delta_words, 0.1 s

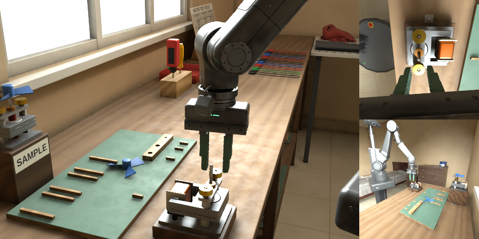R 69 338 668, 0 100 0, -97 0 25, 29. Base. Camera 466, 0 35 94, 100 0 0

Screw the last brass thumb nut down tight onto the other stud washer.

R right 0 ccw 27 B500500500
